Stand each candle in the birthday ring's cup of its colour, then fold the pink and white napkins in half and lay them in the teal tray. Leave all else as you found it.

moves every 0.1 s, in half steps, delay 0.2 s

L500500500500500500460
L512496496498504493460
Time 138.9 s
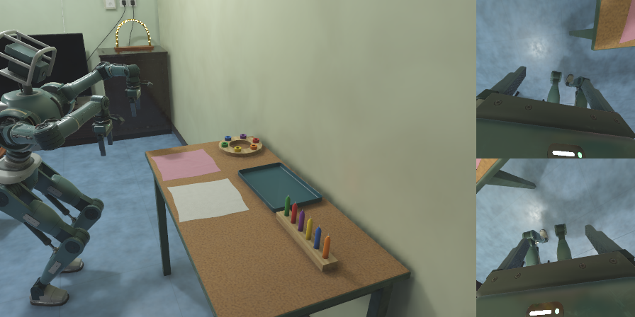C525 R355672632500600500507500400110e333627561 L367660726500600500507500400110e313617777

L531490489497510482460
L551482481495516469460
L567474476494522460460
L576470473494526456460
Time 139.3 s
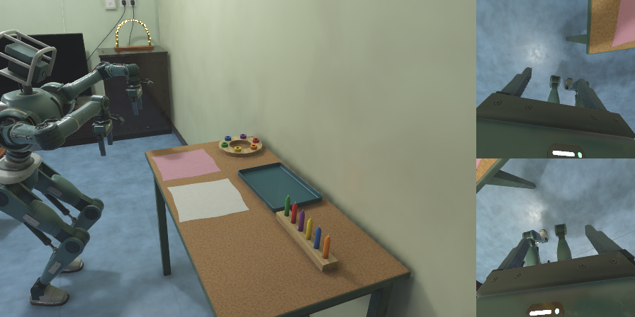C525 R355672632500600500507500400110e333627561 L371658724509600498502498400085e314617777

L579468471492526453466
L577468471492526453500e499504502
L575468470492526453500
L568470472493522458500
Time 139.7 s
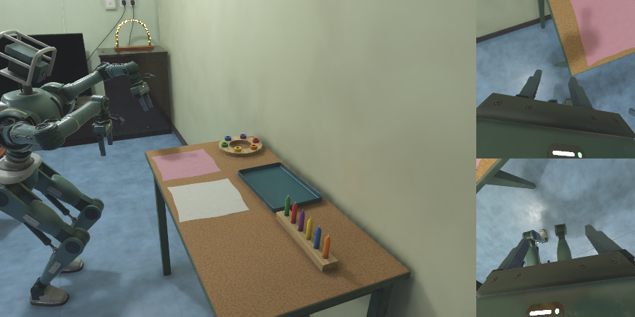C525 R355672632500600500507500400110e333627561 L387652719540591489482496402049e314618777

L554476478494518466500
L534484486497512478500
hold
hold
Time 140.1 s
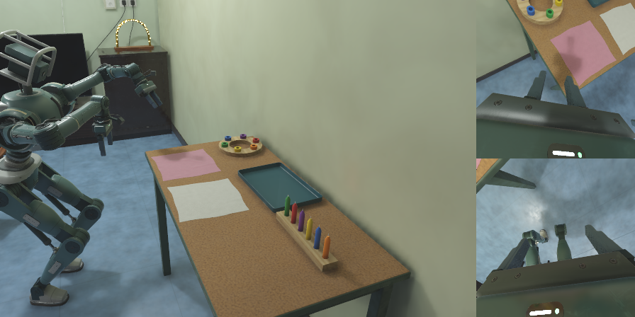C525 R355672632500600500507500400110e333628561 L401646713561576478466500406038e315620777

hold
L500500500
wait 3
B502498499
B506495497
B510492495
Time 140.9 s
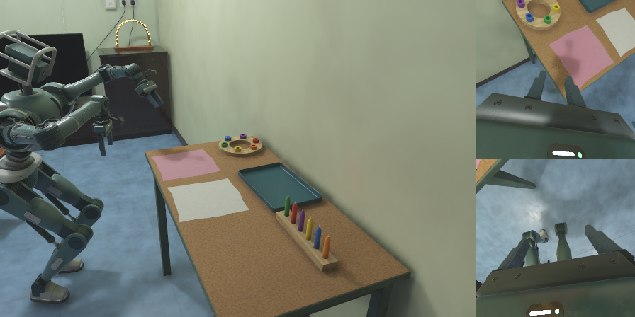C525 R355672632500600500507500400110e333628561 L402645713563575477465500406038e315621777

B514489493
B518486492
B522483490
B525480488
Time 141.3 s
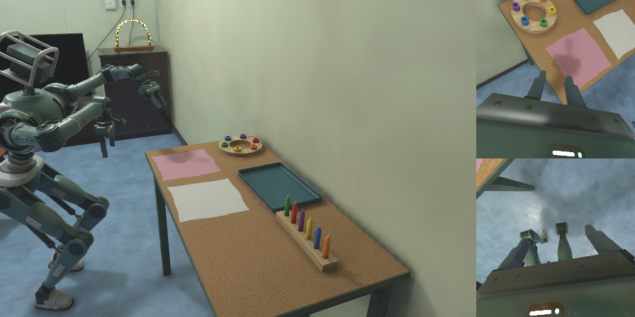C525 R359672627501600500505500400110e336628557 L407645707562575476464500407038e321621773

B528477486
B531474485
B534472483
B537470482
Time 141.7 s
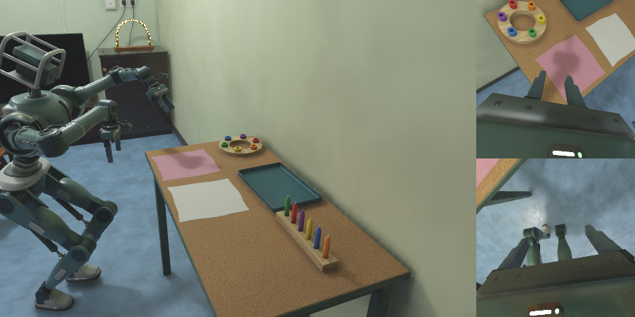C525 R370672614500600500502500400110e343628546 L421645693561575474460500408038e336621763

B540468481
B542466480
B544464479
B545463478
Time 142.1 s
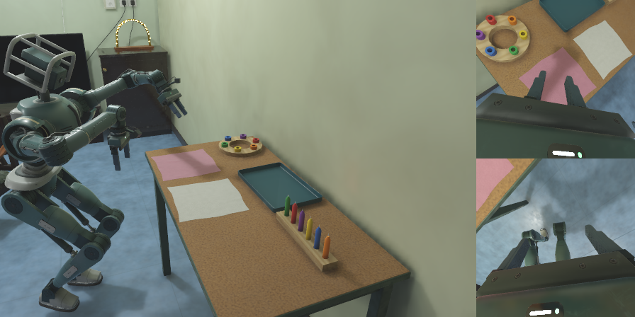C525 R384672596500600500496500400110e353628529 L440645671560575470455500411038e358621746

B546462477
B548460477
B548460477
B549460476
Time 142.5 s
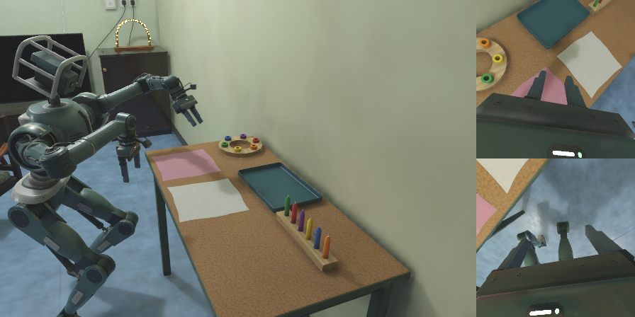C525 R400672572500600500489500401110e365628508 L460645643557575466449500414038e384621724

B549460476
B549459476
B549460476
B547461477
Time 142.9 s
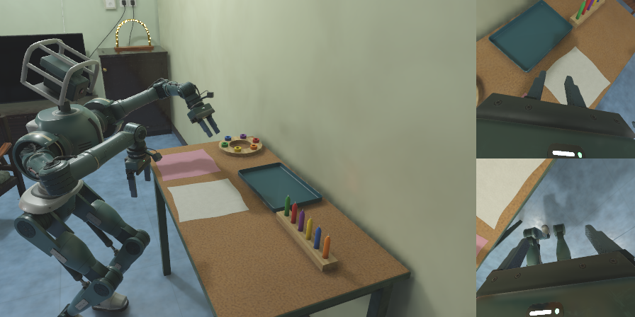C525 R415672545500600500482500402110e375628484 L481645612555575462443500418038e410621698

B546462478
B545463478
B544464479
B541466480
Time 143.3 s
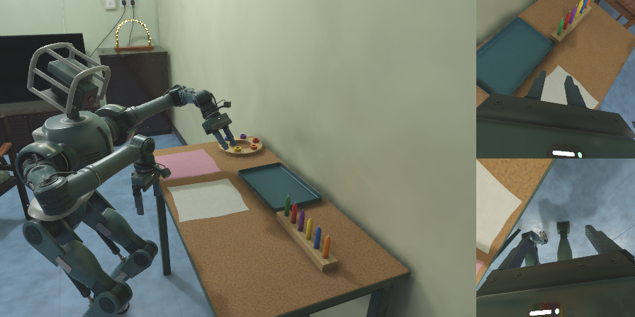C525 R428672518500600500475500403110e384628460 L498645580552575459438500422038e434621671

B539468481
B536471482
B534473484
B531475485
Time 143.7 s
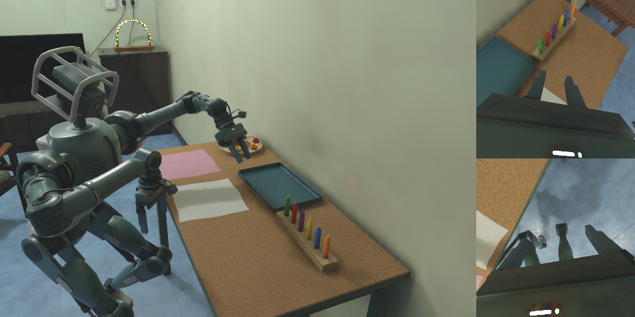C525 R437672494500600500469500405110e390628439 L511645552550575456433500426038e453621646

B528477486
B524480488
B521483490
B517486492
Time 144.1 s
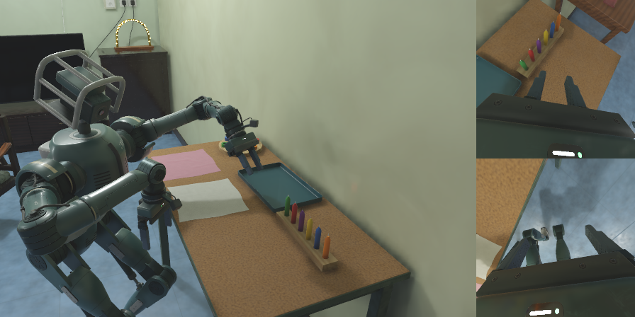C525 R443672476500600500465500406110e394628422 L520645531547575453430500429038e466621626

B514489494
B510493495
B505496497
hold
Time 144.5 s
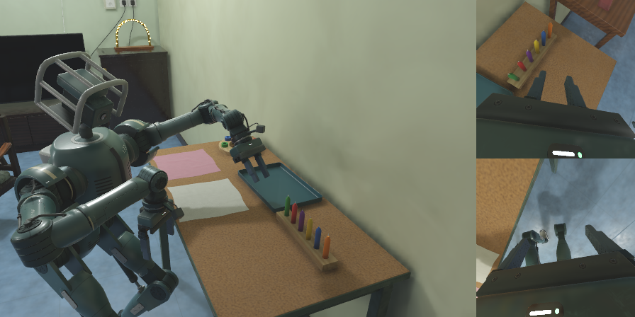C525 R446672467500600500463500407110e396628413 L524645519546575452428500430038e473621615

hold
hold
hold
hold
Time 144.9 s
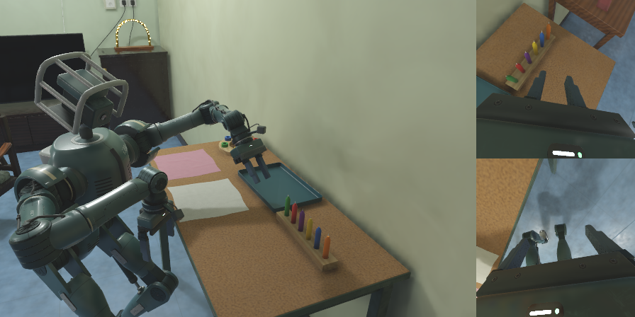C525 R446672466500600500463500407110e396628411 L524645518546575452428500431038e475621613

L511510512500488500500
L523522525501476503500
L536536539501464503500
L543544550501454503500
L545548555503450505500
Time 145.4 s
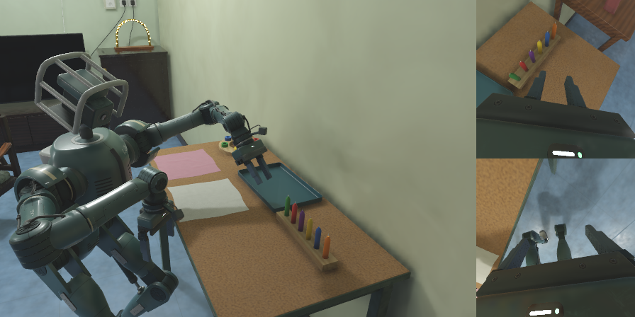C525 R447672466500600500463500407110e396628411 L527648522551575458437500423038e475621614

L546546553503450505500
L546546553501450503500e506504487
L542546552501452503500e507504485
L534536543501460503500e507506485
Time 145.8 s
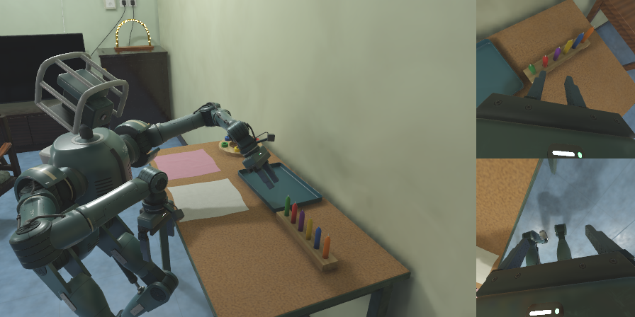C525 R447672466500600500463500407110e396628411 L536657532559577477465499406038e475623613

L523528531501470503500e507506485
L513514517502484501500
hold
L500500500500500500500
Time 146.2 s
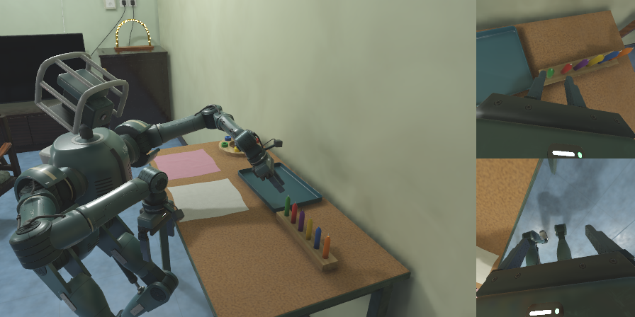C525 R447672466500600499463500407110e396627411 L543666541562579496494500400038e477624610

L498500499
hold
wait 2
L506512500
L511526499
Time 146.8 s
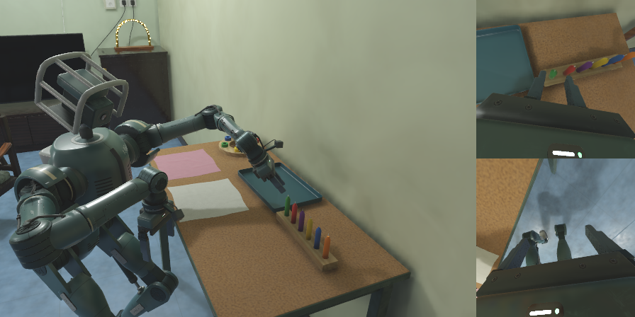C525 R447672466500600500463500407110e396627411 L544666542562579498497500400038e477624610

L516544501
L523554501
L525562500
L524562497500500500492e506520487
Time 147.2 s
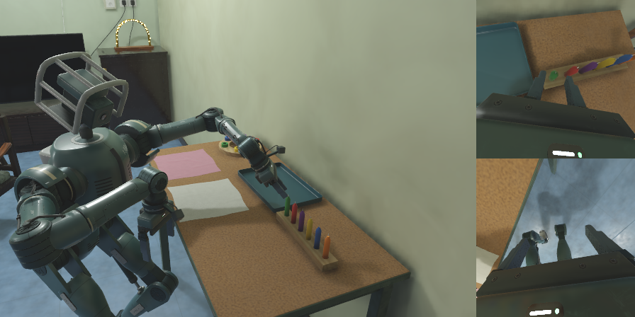C525 R447672466500600500463500407110e396627411 L547675543562579498497500400038e478628609

L517548499
L513530500
L506514500
hold
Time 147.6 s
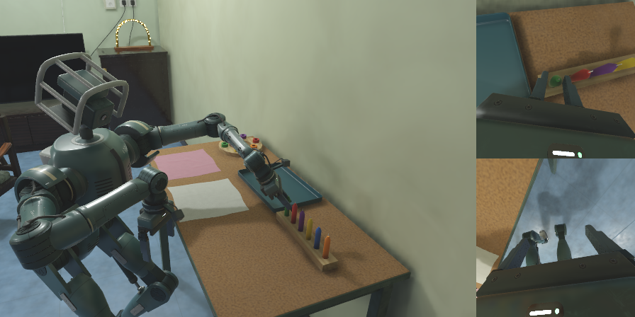C525 R447672466500600500463500407110e396628411 L551685542562579498497500400030e479632607

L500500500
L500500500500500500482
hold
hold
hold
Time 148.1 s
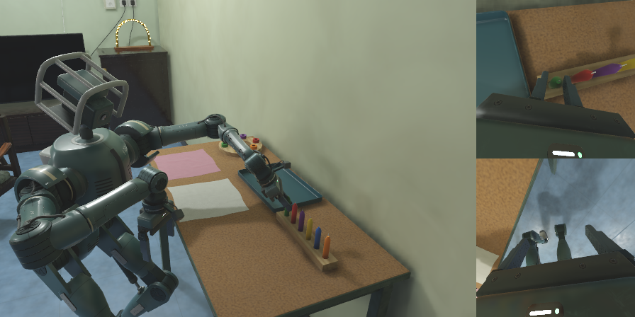C525 R447672466500600500463500407110e396628411 L552686542562579498497500400025e479633607

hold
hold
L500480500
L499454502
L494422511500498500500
